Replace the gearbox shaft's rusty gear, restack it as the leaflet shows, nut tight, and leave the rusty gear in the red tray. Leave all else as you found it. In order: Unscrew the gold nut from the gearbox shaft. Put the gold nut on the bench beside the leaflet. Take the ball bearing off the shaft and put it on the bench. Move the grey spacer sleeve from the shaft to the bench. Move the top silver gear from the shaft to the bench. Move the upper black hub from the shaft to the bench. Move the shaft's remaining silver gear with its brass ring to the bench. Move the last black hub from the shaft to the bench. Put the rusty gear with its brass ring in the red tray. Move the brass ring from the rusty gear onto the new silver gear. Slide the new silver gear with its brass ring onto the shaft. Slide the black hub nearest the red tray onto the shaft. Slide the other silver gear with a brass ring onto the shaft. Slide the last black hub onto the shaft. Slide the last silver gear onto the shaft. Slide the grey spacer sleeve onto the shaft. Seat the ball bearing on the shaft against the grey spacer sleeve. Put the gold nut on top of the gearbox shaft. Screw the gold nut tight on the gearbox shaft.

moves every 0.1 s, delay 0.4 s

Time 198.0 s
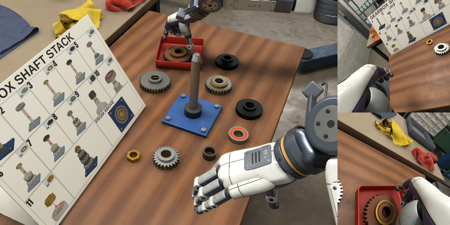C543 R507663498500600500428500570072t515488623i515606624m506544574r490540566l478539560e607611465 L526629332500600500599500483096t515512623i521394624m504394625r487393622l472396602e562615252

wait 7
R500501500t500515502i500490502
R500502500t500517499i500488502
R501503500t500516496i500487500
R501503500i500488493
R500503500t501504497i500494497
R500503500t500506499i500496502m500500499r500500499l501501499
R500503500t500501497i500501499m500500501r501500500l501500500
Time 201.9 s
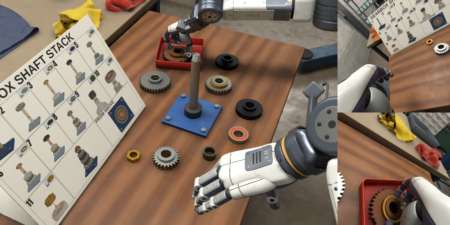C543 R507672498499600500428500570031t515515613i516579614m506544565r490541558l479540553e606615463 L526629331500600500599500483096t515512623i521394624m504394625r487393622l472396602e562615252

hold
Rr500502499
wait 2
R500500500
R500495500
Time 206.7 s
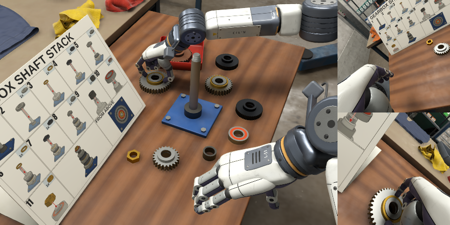C543 R490672465500600500410500544034t515514614i516580614m506545563r490543556l478542551e594616452 L526629332500600500599500483096t515512623i521394624m504394625r487393622l472396602e562615252

R502491501493508506500
R502495502491511507500
R501496502490513509500
R501496502489514509500
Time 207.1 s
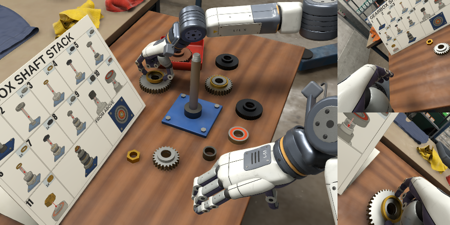C543 R490669465498600498411499546034t515514614i516581615m506545563r490543556l478542551e595615454 L526629332500600500599500483096t515512623i521394624m504394625r487393622l472396602e562615252

R502496501489513509500t500501500i501499501
R502497501489513509500i501498501
R502496502489513509500
R502497502489513509500
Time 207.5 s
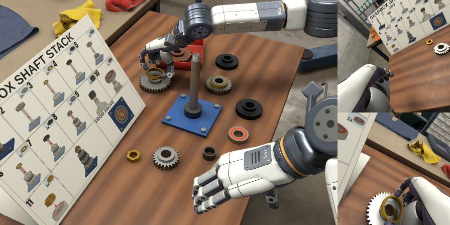C543 R490667465485598487421496561034t515514614i516581615m506545563r490543556l478542551e600616458 L526629332500600500599500483096t515512623i521394624m504394625r487393622l472396602e562615252

R502497502490513509500i500499499
R502497501490513509500
R501497500492510506500
R501499500
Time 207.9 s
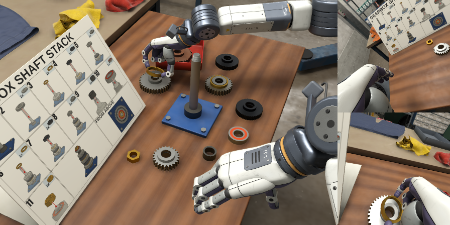C543 R490665466470593476433497574034t515514614i517580616m506545563r490543556l478542551e604618461 L526629332500600500599500483096t515512623i521394624m504394625r487393622l472396602e562615252

R500500500499501501500t500502500i499499500
hold
hold
Rt500500499i501500500
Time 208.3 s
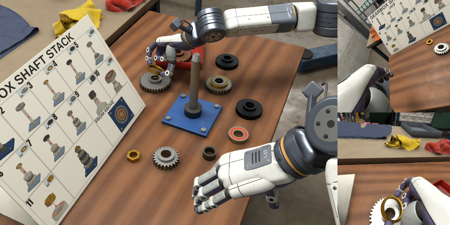C543 R490664466459587472444500583034t515514614i516580615m506545563r490543556l478542551e607619463 L526629332500600500599500483096t515512623i521394624m504394625r487393622l472396602e562615252

Rt500498501i500502502
Rt503492507i499509508m500499503r500499501
Rt501484510i499518509m500499507r500498503l500499501
Rt499478507i500518506m500499509r500498508l500499503
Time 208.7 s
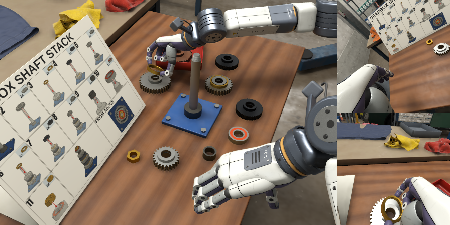C543 R490665466458587472444500583033t515514614i516580615m506545563r490543556l478542551e608620463 L526629332500600500599500483096t515512623i521394624m504394625r487393622l472396602e562615252

Rt499484503i501513501m500499508r500499505l500499505
Rt501490500i501506499m500500505l501499504
Rt500496499i500503499r500500502l501498504
hold
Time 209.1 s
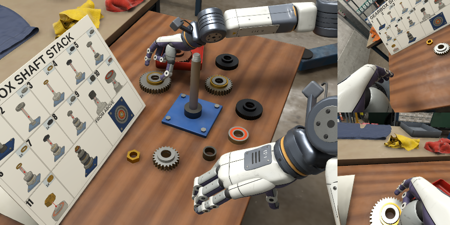C543 R490664466459587472443500583063t515494624i515602625m506543571r490541561l478541553e608620463 L526629332500600500599500483096t515512623i521394624m504394625r487393622l472396602e562615252

Rr500500502l501499503
Rr500500502
hold
R500505500r500499501
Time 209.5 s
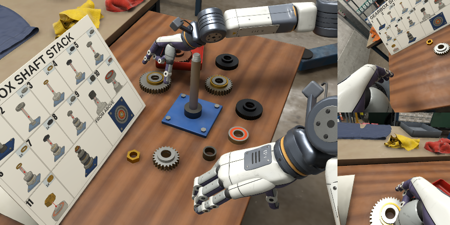C543 R490664466459587472443500582072t515488623i515605624m506544574r490541564l479539558e608620463 L526629332500600500599500483096t515512623i521394624m504394625r487393622l472396602e562615252

R500511500500501500500
R500518499
R500519499
R500517500
R500514501
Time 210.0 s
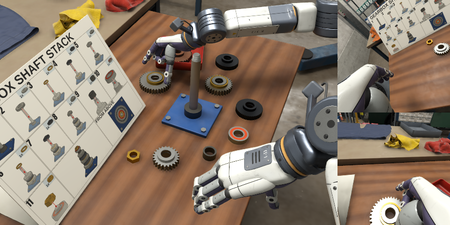C543 R490667466458587472444500583072t515488623i515606624m506544574r490540566l479538559e607620463 L526629332500600500599500483096t515512623i521394624m504394625r487393622l472396602e562615252

R500509500
hold
hold
Rt500504501i500498501
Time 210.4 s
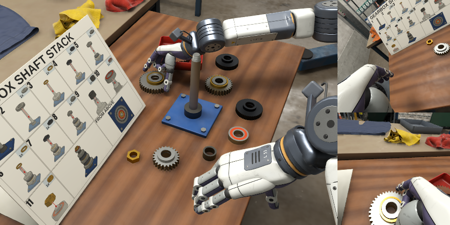C543 R490673466458587472444500583072t515488623i515606624m506544574r490540566l479538559e607623462 L526629332500600500599500483096t515512623i521394624m504394625r487393622l472396602e562615252

Rt500510502i500489502
Ri500489501
Rt500507501i500498501
Rt500511502i500491502m500500499l500501500
Rt500525502i500475503m500500497r500500498l500501498
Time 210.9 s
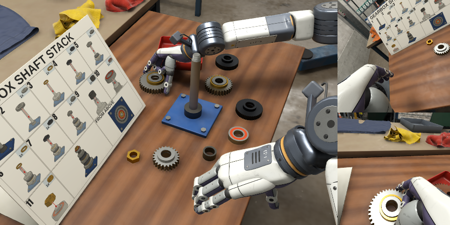C543 R490674466458587472444500583069t515490623i515604624m506544574r490540566l479538559e607623462 L526629332500600500599500483096t515512623i521394624m504394625r487393622l472396602e562615252

Rt501537501i501459501r500500497
Rt502540501m500500497r500500497l501500497
Rt503541500m500500497r500500497
Rt503540500m500500497r500500497l501500498
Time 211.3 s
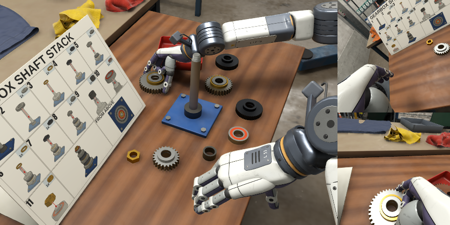C543 R490674466458587473444499583063t514493624i516600625m506544573r490540565l479539559e607623462 L526629332500600500599500483096t515512623i521394624m504394625r487393622l472396602e562615252

Rm500500497r500500497l500500498
hold
R500498501t501540500m500500497r500501497l500500498
R500491501
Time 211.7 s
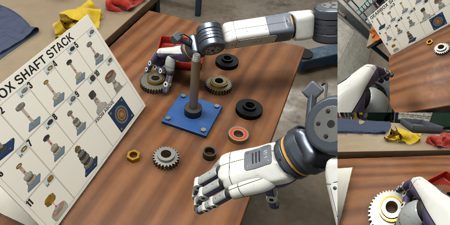C543 R490674466458587472444500583061t515494624i514597626m506544569r490540561l479539556e607623462 L526629332500600500599500483096t515512623i521394624m504394625r487393622l472396602e562615252

R500480501m500500497r500501498l500501498
R500465500499498500500
R500450498499496501500m500501498r499501499
R504438496500495501500
